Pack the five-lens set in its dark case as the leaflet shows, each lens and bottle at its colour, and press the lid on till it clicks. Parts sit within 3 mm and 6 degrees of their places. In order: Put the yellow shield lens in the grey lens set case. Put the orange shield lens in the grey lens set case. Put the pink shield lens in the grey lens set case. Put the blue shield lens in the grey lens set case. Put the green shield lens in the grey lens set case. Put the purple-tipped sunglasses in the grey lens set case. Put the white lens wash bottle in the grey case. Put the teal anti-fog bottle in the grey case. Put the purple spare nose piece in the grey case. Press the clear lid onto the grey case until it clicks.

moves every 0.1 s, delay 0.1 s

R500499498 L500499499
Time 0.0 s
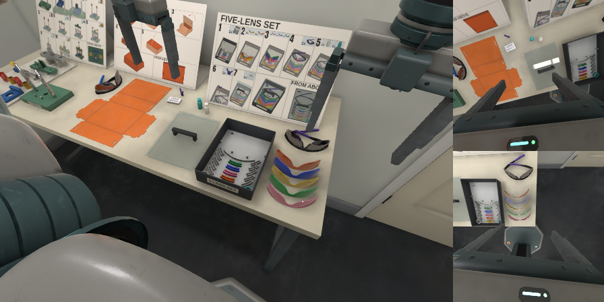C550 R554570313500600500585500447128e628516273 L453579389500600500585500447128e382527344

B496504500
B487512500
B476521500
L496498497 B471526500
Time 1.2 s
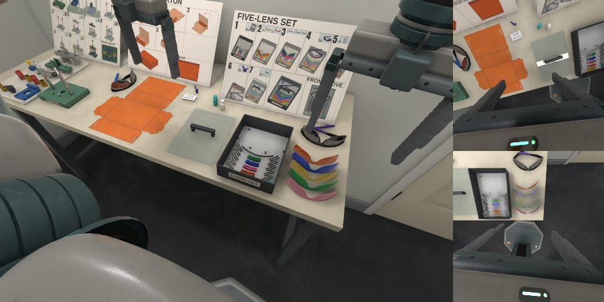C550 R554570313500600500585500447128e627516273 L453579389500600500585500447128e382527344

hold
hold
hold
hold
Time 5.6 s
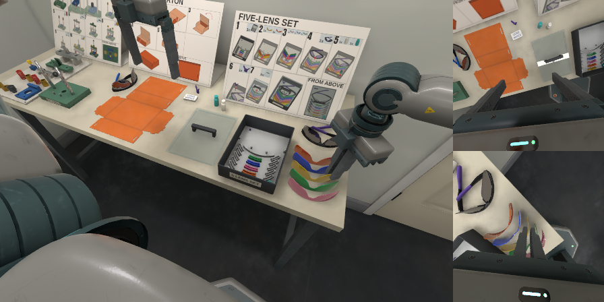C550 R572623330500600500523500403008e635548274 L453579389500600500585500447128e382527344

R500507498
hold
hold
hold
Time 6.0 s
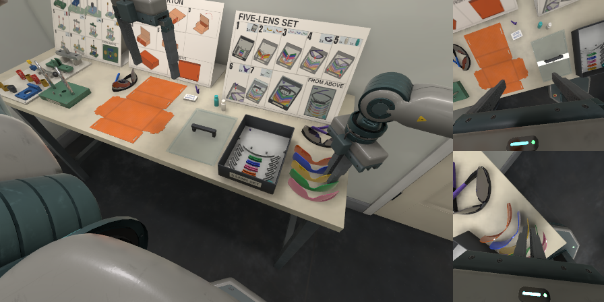C550 R572627330500600500523500403008e635550274 L453579389500600500585500447128e382527344

R501499499500500500491
hold
hold
R500499499
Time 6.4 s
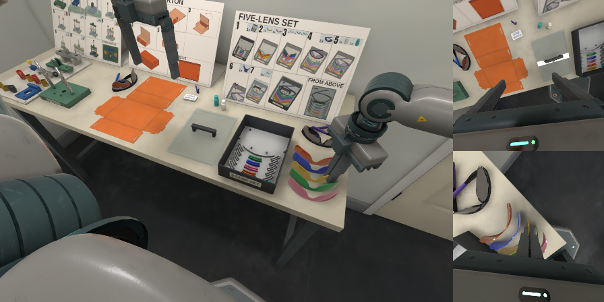C550 R572627330500600500524500403002e635550274 L453579389500600500585500447128e382527344

R500497499
R500485499
R500470499
R500452499e499471499
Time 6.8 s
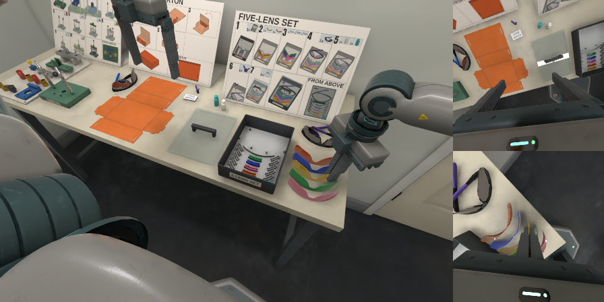C550 R572625330500600500524500403002e635550274 L453579389500600500585500447128e382527344

R497443498e497463499
R482446498
R463459498500501500500
R446477499500502500500
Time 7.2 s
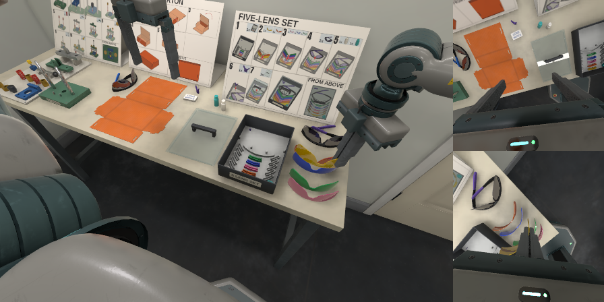C550 R569607330500600500523500403002e634538274 L453579389500600500585500447128e382527344

R437491499500503500500
R432500498
R431503498500503501500
R431505498
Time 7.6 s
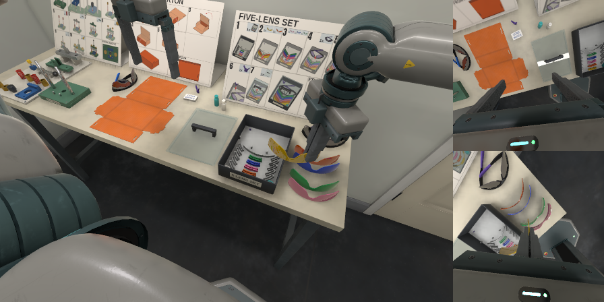C550 R548604330501600500521500402002e622534284 L453579389500600500585500447128e382527344

R435508498500503501500
R450514498
R469519498501502500500
R486516498
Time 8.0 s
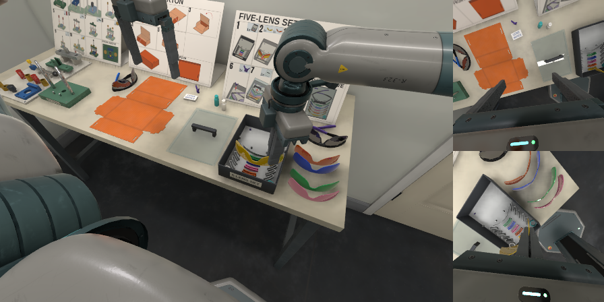C550 R528607330501600499518499402002e606535295 L453579389500600500585500447128e383527344

R496509499
R499502499500500501500
R500500499
L500499499
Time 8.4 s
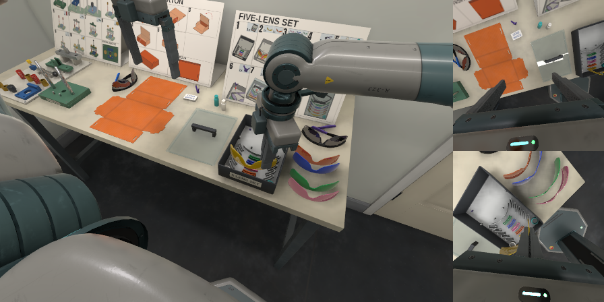C550 R525611330500600500517500401002e603537297 L453579388500600500585500447128e382527344

hold
R501505499500500499500
R501515499498499497500
R501524499498499496500e488508507
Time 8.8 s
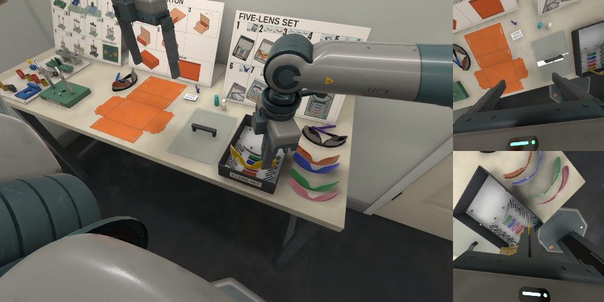C550 R526612330500600500517500401002e604538297 L453579389500600500585500447128e382527344

R501527499498499497500e491512506
R501524499
R500518499
R500512499501501500500
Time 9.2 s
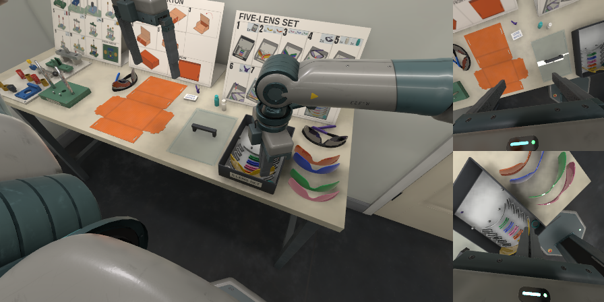C550 R526621330504600497518497402002e601541299 L453579389500600500585500447128e383527344

R498509499501503500500
R499508498501503502500
R500508498502501504500
R502507498502499505500
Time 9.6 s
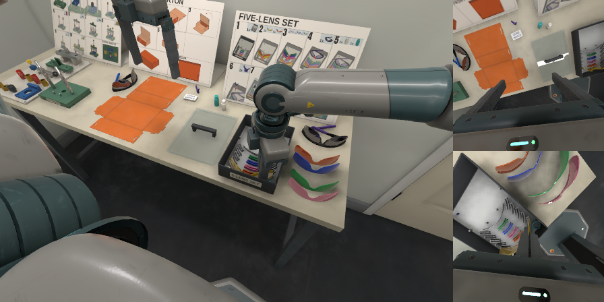C550 R525624330503600498515498401002e601544299 L453579389500600500585500447128e383527344

hold
hold
hold
R500500499500500500510
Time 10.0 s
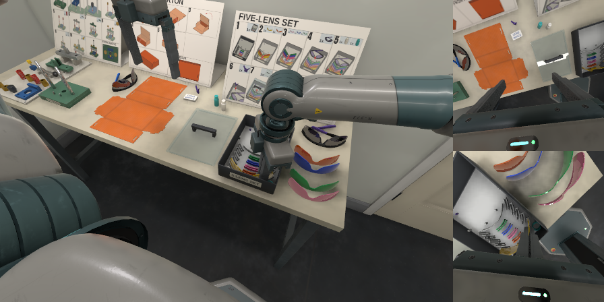C550 R526626330499600500516500401002e604546298 L453579389500600500585500447128e382527344

R500500499500500500507
hold
hold
R500497498
R500486499
